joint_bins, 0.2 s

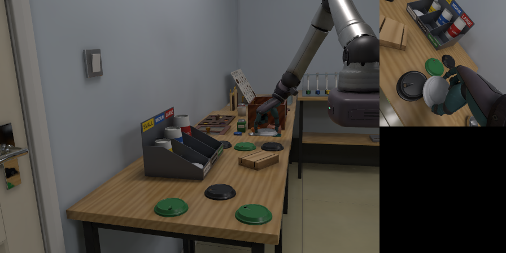R joints 77 56 23 103 -140 -28 56, 382 -301 65, 0 0 -100, 91 41 0, 51, tips 15 2 124, 15 91 125, 6 44 66, -9 41 59, -21 41 54. Torso joints 762. Base. Camera 229 1168 427, 31 -92 -22, -95 -31 -5

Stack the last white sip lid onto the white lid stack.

117 124 137 140 133 142 130 95 128 128 128 128 128 128 128 128 128 128 128 128 128 128 128 128 128 128 128
